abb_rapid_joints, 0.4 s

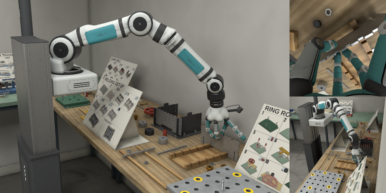R joints 38 65 68 10 39 134, 623 -408 86, 18 0 -98, -98 0 -18, 17, tips 0 -16 146, 113 -36 129, 10 13 147, -10 13 147, -109 -35 133. Torso joints 865. Base. Camera -383 -1405 654, 50 82 -27, 85 -52 1
MoveAbsJ [38.2,65.3,68.0,10.1,39.0,134.3], vmax, fine, tool0;
g_MoveTo 16.9;
Set_thumb [0.0,-16.1,146.3];
Set_index [112.6,-36.2,129.4];
Set_middle [10.0,13.4,146.8];
Set_ring [-9.9,13.3,146.8];
Set_little [-108.7,-35.1,133.0];
Set_torso [864.8];
Set_base [0.0,0.0,0.0];

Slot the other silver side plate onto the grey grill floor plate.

g_MoveTo 7.2;
Set_thumb [0.0,-12.1,146.3];
Set_index [112.6,-36.1,129.5];
Set_middle [6.9,9.4,146.8];
Set_ring [-5.7,9.1,146.9];
Set_little [-112.7,-37.1,129.0];
Set_base [0.0,0.2,0.0];
